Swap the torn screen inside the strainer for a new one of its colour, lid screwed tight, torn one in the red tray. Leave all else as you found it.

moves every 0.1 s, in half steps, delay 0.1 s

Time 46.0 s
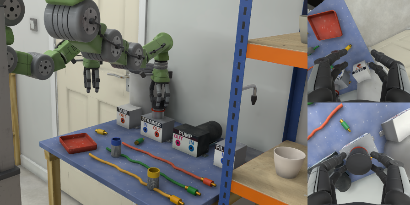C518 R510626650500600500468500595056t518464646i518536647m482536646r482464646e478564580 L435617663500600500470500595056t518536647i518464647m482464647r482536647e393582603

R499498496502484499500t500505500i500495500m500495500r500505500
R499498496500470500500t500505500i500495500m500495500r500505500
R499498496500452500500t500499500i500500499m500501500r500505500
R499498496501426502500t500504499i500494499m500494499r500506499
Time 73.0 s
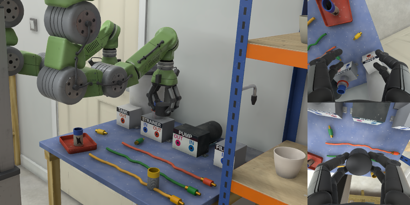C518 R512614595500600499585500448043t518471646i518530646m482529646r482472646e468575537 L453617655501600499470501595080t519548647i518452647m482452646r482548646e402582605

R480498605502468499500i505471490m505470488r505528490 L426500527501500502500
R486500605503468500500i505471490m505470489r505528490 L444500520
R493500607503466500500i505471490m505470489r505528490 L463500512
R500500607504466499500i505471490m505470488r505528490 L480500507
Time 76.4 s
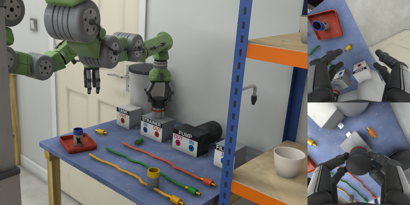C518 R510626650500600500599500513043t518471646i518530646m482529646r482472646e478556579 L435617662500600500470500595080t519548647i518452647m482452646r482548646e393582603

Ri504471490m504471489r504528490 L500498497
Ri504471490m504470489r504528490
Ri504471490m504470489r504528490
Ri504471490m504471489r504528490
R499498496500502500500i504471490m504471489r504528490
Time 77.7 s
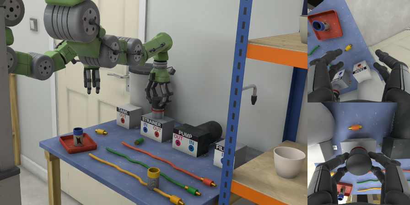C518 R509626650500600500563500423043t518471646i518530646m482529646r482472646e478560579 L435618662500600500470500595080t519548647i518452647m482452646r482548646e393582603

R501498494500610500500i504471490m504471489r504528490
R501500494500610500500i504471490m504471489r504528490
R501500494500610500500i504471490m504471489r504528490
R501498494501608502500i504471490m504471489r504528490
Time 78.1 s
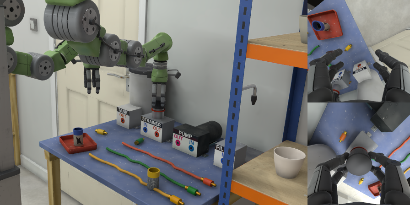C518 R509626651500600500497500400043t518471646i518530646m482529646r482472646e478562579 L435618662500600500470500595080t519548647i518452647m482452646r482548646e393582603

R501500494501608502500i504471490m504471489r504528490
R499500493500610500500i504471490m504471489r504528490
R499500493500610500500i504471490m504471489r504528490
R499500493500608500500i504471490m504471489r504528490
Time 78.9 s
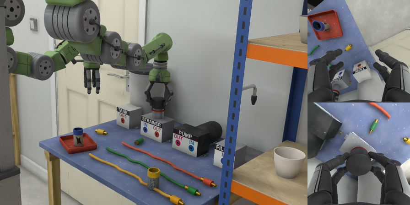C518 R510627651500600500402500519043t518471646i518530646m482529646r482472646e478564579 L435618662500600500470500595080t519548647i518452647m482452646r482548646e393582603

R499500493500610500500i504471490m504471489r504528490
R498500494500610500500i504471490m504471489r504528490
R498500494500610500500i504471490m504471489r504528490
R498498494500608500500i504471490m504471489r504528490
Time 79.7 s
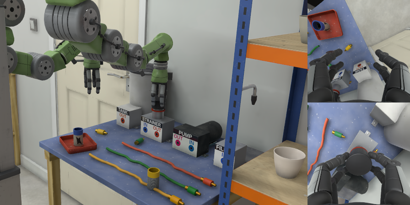C518 R510627650500600499524501597043t518471646i518530646m482529646r482472646e478565579 L435617662500600500470500595080t519548647i518452647m482452646r482548646e393582603

R498496494502588499500i504471490m504471489r504528490
R499496496500566500500i504471490m504471489r504528490
R499494496500536500500i504471490m504471489r504528490
R499494496500512500500i504471490m504471489r504528490
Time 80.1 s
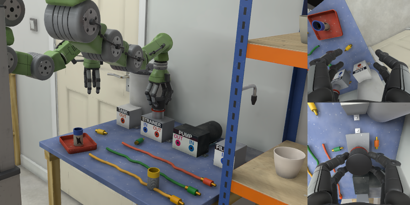C518 R510627650500600500574500567043t518471646i518530646m482529646r482472646e478565579 L435617662500600500470500595080t519548647i518452647m482452646r482548646e393582603

Ri504471490m504471489r504528490
Ri504471490m504471489r504528490
Rt499517495i503476493m503476492r503523493
Rt500506498i501491498m501491498r501509498
R499496496500496500500t500499500i500501500m500501500r500499500
Rt500499500i500501500m500501500
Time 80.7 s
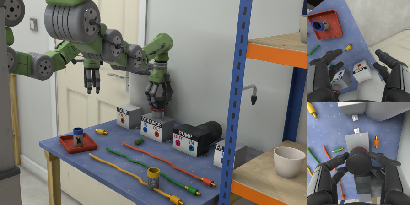C518 R510627650500600500576500565044t518470646i518530646m482529646r482471646e478565579 L435617662500600500470500595080t519548647i518452647m482452646r482548646e393582603

R499496496500494500500t500499500i500501500m500502500r500499500
R499496496500486500500t500498500i500502500m500502500r500499500
R499496496500474500500t500495500i500505500m500505500r500495500
R498498494500454500500t500494500i500505500m500506500r500494500
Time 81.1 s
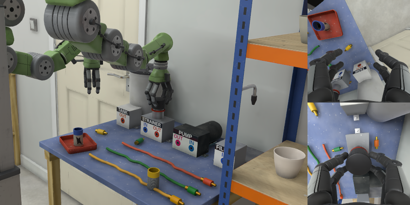C518 R510626650500600500571500570049t518468646i518532646m482531646r482469647e478565580 L435617662500600500470500595080t519548647i518452647m482452646r482548646e393582603

R498500494500432500500t500497500m500504500
R499500496500412500500
R499498496500400500500r500499500
R498498494500392500500
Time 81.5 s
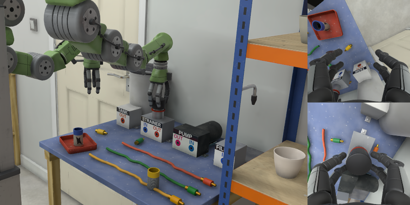C518 R510627650500600500531500595058t518463646i518537646m482536646r482463647e478565580 L435617662500600500470500595080t519548647i518452647m482452646r482548646e393582603

R498498494500392500500
R499498496500392500500
R499498496500392500500
R499498496500392500500
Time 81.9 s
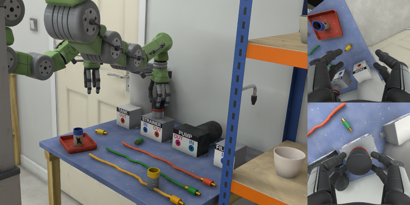C518 R510627650500600500453500588058t518463646i518537646m482536646r482463647e478564579 L435617662500600500470500595080t519548647i518452647m482452646r482548646e393582603

R499498496500392500500
R499498496500390500500
R498498494500392500500
R499496496500392500500
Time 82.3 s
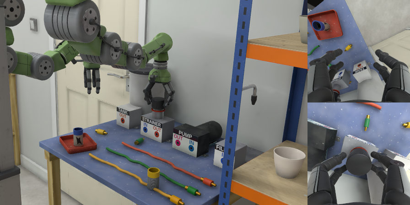C518 R510627650500600500404500527058t518463646i518537646m482536646r482463647e478564579 L435617662500600500470500595080t519548647i518452647m482452646r482548646e393582603

R501498494500392500500e501496502
R499498496500390500500
R499498496500390500500
R499496496500392500500
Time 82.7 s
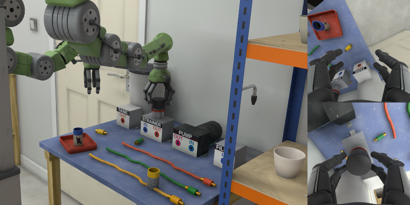C518 R510627650500600500409500458058t518463646i518537646m482536646r482463647e478563579 L435618662500600500470500595080t519548647i518452647m482452646r482548646e393582603

R499498496500392500500
R499498496500392500500
R499498496500392500500
R499498496503392500500e502496499
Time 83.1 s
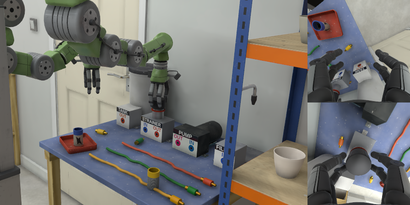C518 R510626650500600499478499402058t518463646i518537646m482536646r482463647e478561579 L435617662500600500470500595080t519548647i518452647m482452646r482548646e393582603

R499498496501394502500
R499498496500412500500
R499498496500434500500
R499498496500464500500
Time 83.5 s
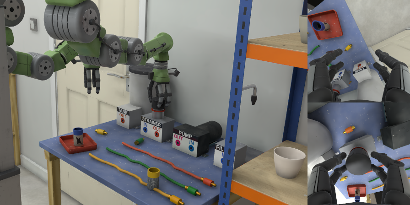C518 R510626650500600500551500414058t518463646i518537646m482536646r482463647e478560580 L435617662500600500470500595080t519548647i518452647m482452646r482548646e393582603

hold
hold
Rt500502500i500498500m500498500r500502500
R498498494502504499500t500505500i500495500m500495500r500505500
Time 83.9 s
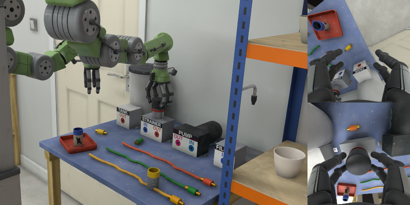C518 R510626650500600500564500423058t518463646i518537646m482536646r482463647e478559580 L435617662500600500470500595080t519548647i518452647m482452646r482548646e393582603

R498498494502510499500
R498498494500516500500t500505500i500495500m500495500r500505500
R500496497500528500500t500499500i500495500m500496500r500505500
R500498497500546500500t500499500i500495500m500495500r500505500
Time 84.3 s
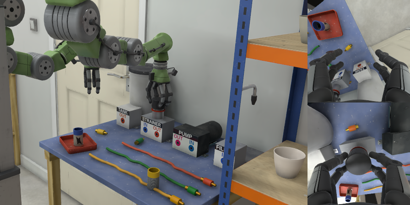C518 R509627650500600500560500420050t518467646i518533646m482532646r482467647e478560579 L435617662500600500470500595080t519548647i518452647m482452646r482548646e393582603

R501498494500576500500t500501500i500499500m500499500r500501500
R501498494500600500500t500509498i500488497m500488497r500512497
R499500496500608500500t500517496i500477493m500477493r500524493
R499500496500610500500t500522493i500470489m500471489r500532488
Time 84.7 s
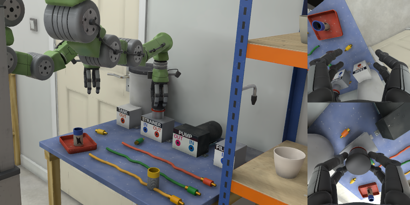C518 R509626650500600500509500400046t518468646i518530646m482529646r482469647e478561579 L435617662500600500470500595080t519548647i518452647m482452646r482548646e393582603

R501498494502612499500t500520494m500472490r500531489
R501498494500612500500m500472490
R501498494500610500500
R501498494500610500500
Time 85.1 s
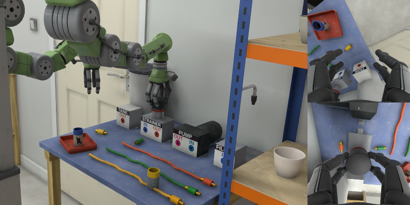C518 R509627650500600500433500426043t519470646i518529646m482528646r482471646e478563579 L435618662500600500470500595080t519548647i518452647m482452646r482548646e393582603

R501498494500612500500
R501498494500612500500
R501498494500612500500
R499498493500612500500
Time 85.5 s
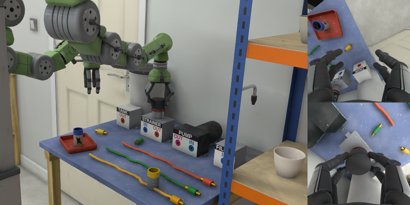C518 R509627651500600500400500499043t519470646i518529646m482528646r482471646e478564579 L435618662500600500470500595080t519548647i518452647m482452646r482548646e393582603

R499498493500612500500
R499498493500612500500
R499498493500610500500
R499498493500610500500
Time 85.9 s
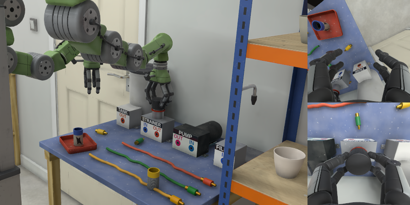C518 R510627651500600500432500573043t519470646i518529646m482528646r482471646e478565579 L435618662500600500470500595080t519548647i518452647m482452646r482548646e393582603

R499498493500612500500
R499498493500612500500
R499498493500612500500
R498498494500608500500
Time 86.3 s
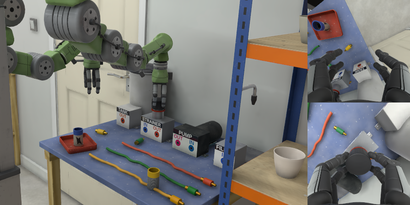C518 R510627651500600500507500600043t519470646i518529646m482528646r482471646e478565580 L435618662500600500470500595080t519548647i518452647m482452646r482548646e393582603

R498498494500588500500
R498498494500564500500
R498498494500534500500
R498498494500512500500
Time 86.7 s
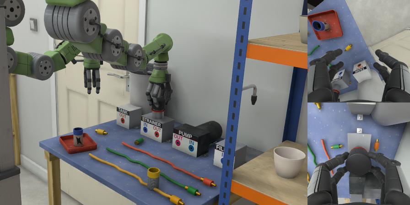C518 R510627650500600499567500575043t519470646i518529646m482528646r482471646e478565580 L435617662500600500470500595080t519548647i518452647m482452646r482548646e393582603

hold
hold
R498498494500498500500t499515496i501478493m501478493r501523493
R498498494500496500500t500505499i500492498m500492498r500508498
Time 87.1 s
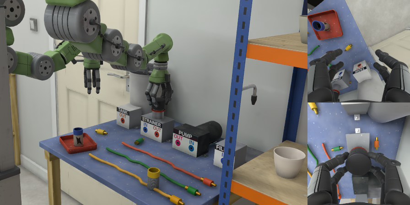C518 R510627650500600499571500571043t519470646i518529646m482528646r482471646e478565580 L435617662500600500470500595080t519548647i518452647m482452646r482548646e393582603

R498498494500494500500t500499500i500501500m500501500r500499500
R498498494500492500500t500499500m500501500r500499500
R498498494500486500500t500498500i500501500m500501500r500498500
R499498496500474500500t500498500i500501500m500501500r500498500
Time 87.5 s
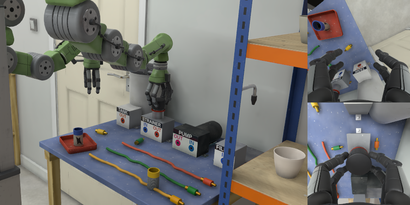C518 R510627650500600499567500574047t519469646i518532646m482531646r482469646e478565579 L435617662500600500470500595080t519548647i518452647m482452646r482548646e393582603

R499498496500452500500t500495500i500504500m500505500r500494500
R499498496500430500500t499495500i500505500m500506500
R499496496500410500500
R499496496500398500500i500502500
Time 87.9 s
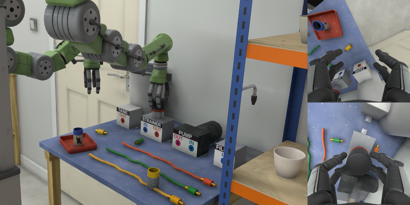C518 R510627650500600499531501595056t519464646i518536646m482535646r482464646e478565579 L435617662500600500470500595080t519548647i518452647m482452646r482548646e393582603

R498498494500394500500t500500501m500501501
R499498496500394500500
R499498496500394500500
R499498496500394500500
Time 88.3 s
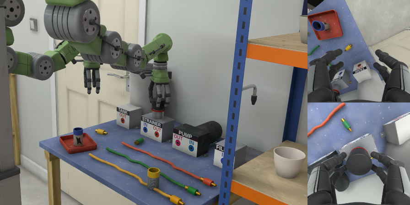C518 R510627650500600500454501589058t518463647i518537646m482537647r482463646e478565579 L435617662500600500470500595080t519548647i518452647m482452646r482548646e393582603

R499498496500392500500
R499498496500392500500
R499498496500394500500
R499496496500394500500
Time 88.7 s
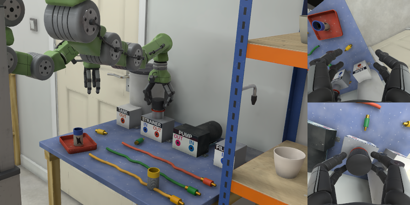C518 R510627650500600500404500530058t518463647i518537646m482537647r482463646e478564579 L435617662500600500470500595080t519548647i518452647m482452646r482548646e393582603

R499498496500392500500e501496502
R499498496500394500500
R501498494500394500500
R499498496500394500500
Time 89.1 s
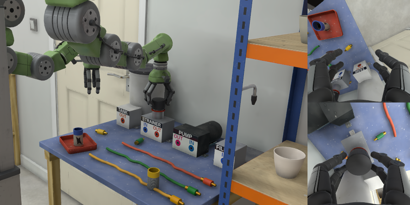C518 R510627650500600500412500452058t518463647i518537646m482537647r482463646e478564579 L435618662500600500470500595080t519548647i518452647m482452646r482548646e393582603

R498498494500394500500
R499498496500392500500
R499498496500392500500e501494502
R499496496500394500500
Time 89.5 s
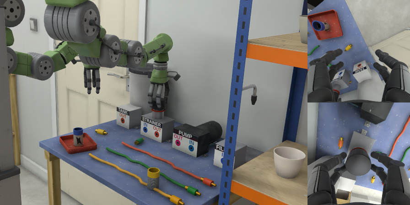C518 R510627650500600500473500404058t518463647i518537646m482537647r482463646e478562579 L435617662500600500470500595080t519548647i518452647m482452646r482548646e393582603

R499496496500394500500
R499498496501396502500
R499500496501414502500
R499498496502438499500
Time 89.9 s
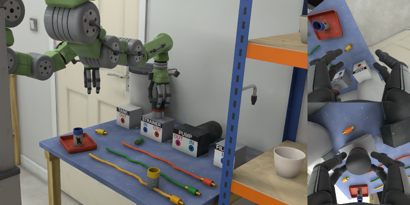C518 R510627650499600500548500412058t518463647i518537646m482537647r482463646e478561579 L435617662500600500470500595080t519548647i518452647m482452646r482548646e393582603

R499496496502468499500
R498498494500490500500
hold
hold
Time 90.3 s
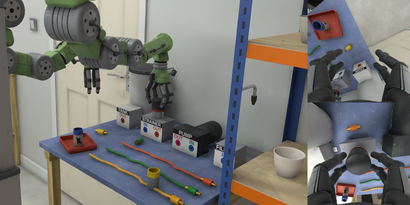C518 R510627650500600500565500424058t518463647i518537646m482537647r482463646e478560579 L435617662500600500470500595080t519548647i518452647m482452646r482548646e393582603

R499498496500502500500t500503500i500498501m500497500r500503501
R499498496500504500500t500505500i500495501m500495500r500505501
R499498496500510500500t500505500m500495500r500505500
R499498496500516500500t500505500i500495500m500495500r500506500
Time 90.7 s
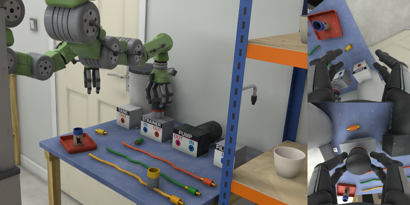C518 R510627650500600500563500423051t518467647i518534647m482534647r482466647e478560579 L435617662500600500470500595080t519548647i518452647m482452646r482548646e393582603

R499498496500530500500t500501500i500495500m500495500r500506500
R501500494500546500500i500494500m500495500r500502500
R501500494500574500500t500505499i500495499m500495499r500505499
R499498496500598500500t500514497i500484496m500484496r500517495
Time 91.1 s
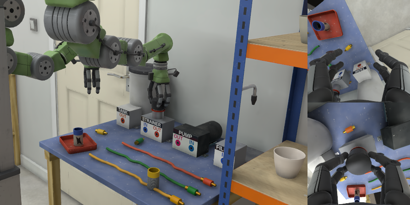C518 R510627650500600500539500408047t518468647i518530647m482530647r482469647e478561579 L435617662500600500470500595080t519548647i518452647m482452646r482548646e393582603

R499500496500608500500t500521494i500474491m500474491r500529490
R499498496502610499500t500523492i500470489m500470489r500532488
R501498494502612499500
R501498494500612500500
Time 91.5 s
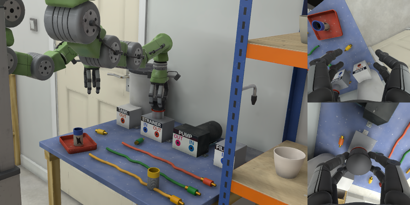C518 R509627651500600500461500408043t519471646i518529646m482529646r482471646e478563579 L435618662500600500470500595080t519548647i518452647m482452646r482548646e393582603

R501498494500612500500t499521493
R501498494500612500500
R499498493500612500500
R499498493500610500500
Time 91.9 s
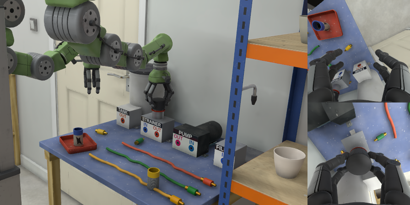C518 R509627651500600500410500457042t519471646i518529646m482529646r482471646e478564579 L435618662500600500470500595080t519548647i518452647m482452646r482548646e393582603

R499498493500610500500
R499498493500612500500
R499498493500612500500
R499498493500610500500
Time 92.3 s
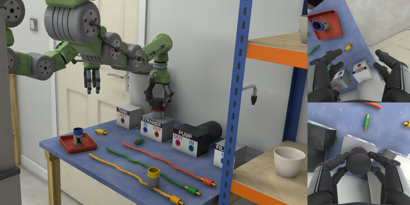C518 R510627651500600500412500548042t519471646i518529646m482529646r482471646e478565579 L435618662500600500470500595080t519548647i518452647m482452646r482548646e393582603

R499498493500610500500
R498498494500612500500
R498498494500612500500
R498498494500610500500
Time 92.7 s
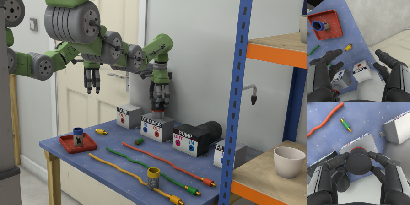C518 R510628650500600500476500597042t519471646i518529646m482529646r482471646e478565579 L435618662500600500470500595080t519548647i518452647m482452646r482548646e393582603

R498498494500610500500
R498498494500608500500
R498498494500588500500
R498498494500564500500
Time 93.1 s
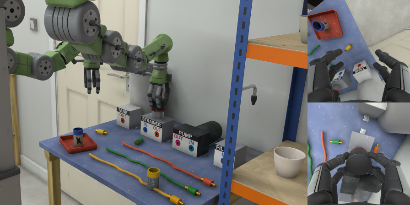C518 R510628650500600500552500585042t519471646i518529646m482529646r482472646e478566579 L435617662500600500470500595080t519548647i518452647m482452646r482548646e393582603

R499496496500534500500
R499496496500512500500
hold
hold
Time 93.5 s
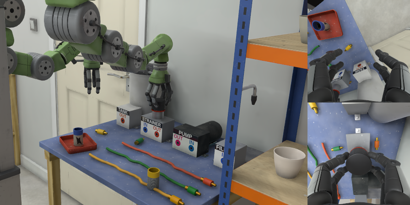C518 R510628650500600500570500572043t519471646i518529646m482529646r482472646e478566579 L435617662500600500470500595080t519548647i518452647m482452646r482548646e393582603

R499498496500496500500t500516496i500477493m500478493r500523493
Rt500505499i500492499m500492499r500508499
R498496494500496500500t500499500i500501500m500501500r500499500
R498498494500492500500t500499500i500501500m500501500
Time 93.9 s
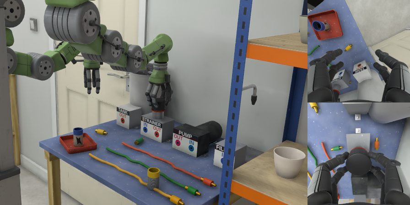C518 R510628650500600500568500573044t519470647i518530647m482529647r482470647e478566579 L435617662500600500470500595080t519548647i518452647m482452646r482548646e393582603

R499498496500484500500t500498500i500501500m500501500r500499500
R499498496500474500500t500498500i500501500m500501500r500498500
R499498496500452500500t499494500i500505500m500506500r500494500
R499498496500430500500i500506500m500507500r500494500
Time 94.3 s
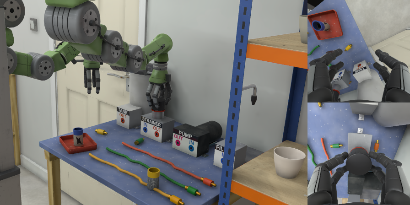C518 R510628650500600500556500583049t519467647i518533647m482532647r482468647e478566579 L435617662500600500470500595080t519548647i518452647m482452646r482548646e393582603

R499498496500408500500i500504500m500505500r500496500
R498498494500396500500t500499500m500502500
R498498494500390500500
R499498496500388500500
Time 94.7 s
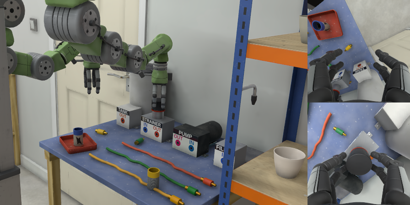C518 R510628650500600500490500599058t518463647i518537647m482537647r482463647e478566579 L435617662500600500470500595080t519548647i518452647m482452646r482548646e393582603

R499498496500388500500
R499498496500388500500
R499498496500388500500
R499496496500388500500
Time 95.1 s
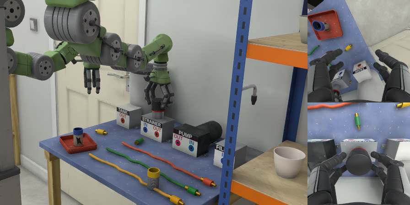C518 R510628650500600500419500559058t518463647i518537647m482537647r482463647e478565579 L435617662500600500470500595080t519548647i518452647m482452646r482548646e393582603

R501498494500388500500
R499498496500388500500
R499498496500388500500
R499498496500388500500
